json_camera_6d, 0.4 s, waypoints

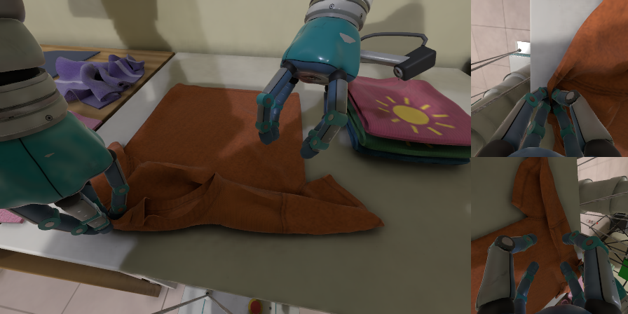R 71 -23 230, -26 92 29, -90 -12 -43, 53, tips 0 -33 123, 34 0 124, 0 33 123, -33 0 123. L -156 72 205, -2 77 63, -66 -48 57, 0, tips 0 8 124, 7 0 126, 0 -5 127, -9 0 126. Base. Head 9 49. Camera 233, 0 -66 -75
{"right": {"position": [0.071, -0.023, 0.230], "rotation": [0.359, 0.374, -0.855, -0.897, -0.116, -0.427], "gripper": 0.053, "thumb": [0.000, -0.033, 0.123], "index": [0.034, 0.000, 0.124], "middle": [0.000, 0.033, 0.123], "ring": [-0.033, 0.000, 0.123]}, "left": {"position": [-0.156, 0.072, 0.205], "rotation": [-0.748, 0.408, -0.524, -0.664, -0.484, 0.570], "gripper": 0.000, "thumb": [0.000, 0.008, 0.124], "index": [0.007, 0.000, 0.126], "middle": [0.000, -0.005, 0.127], "ring": [-0.009, 0.000, 0.126]}, "base": [0.000, 0.000, 0.000], "head": [0.151, 0.850]}

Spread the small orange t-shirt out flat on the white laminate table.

{"right": {"position": [0.050, -0.019, 0.235], "rotation": [0.447, 0.313, -0.838, -0.867, -0.080, -0.492], "gripper": 0.053, "thumb": [0.000, -0.033, 0.123], "index": [0.034, 0.000, 0.124], "middle": [0.000, 0.033, 0.123], "ring": [-0.034, 0.000, 0.123]}, "left": {"position": [-0.156, 0.072, 0.205], "rotation": [-0.748, 0.408, -0.524, -0.663, -0.485, 0.570], "gripper": 0.000, "thumb": [0.000, -0.017, 0.107], "index": [-0.030, 0.000, 0.095], "middle": [0.000, 0.036, 0.096], "ring": [0.027, 0.000, 0.095]}, "base": [0.000, 0.000, 0.000], "head": [0.151, 0.849]}
